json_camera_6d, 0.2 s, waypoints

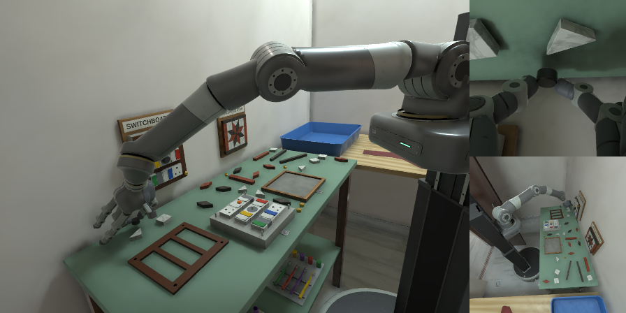R -331 200 795, -30 70 65, -72 28 -64, 19, tips 0 -24 175, 30 105 172, 0 18 176, -30 101 174. Base. Camera 1291, -8 -94 -33
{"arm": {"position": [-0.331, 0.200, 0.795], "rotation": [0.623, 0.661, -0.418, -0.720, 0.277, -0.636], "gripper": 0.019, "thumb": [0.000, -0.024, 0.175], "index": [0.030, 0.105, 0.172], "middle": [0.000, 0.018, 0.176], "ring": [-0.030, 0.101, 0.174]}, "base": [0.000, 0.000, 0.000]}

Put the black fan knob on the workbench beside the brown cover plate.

{"arm": {"position": [-0.330, 0.188, 0.786], "rotation": [0.624, 0.660, -0.418, -0.721, 0.281, -0.633], "gripper": 0.005, "thumb": [0.000, -0.020, 0.174], "index": [0.030, 0.108, 0.170], "middle": [0.000, 0.014, 0.175], "ring": [-0.030, 0.098, 0.175]}, "base": [0.000, 0.000, 0.000]}
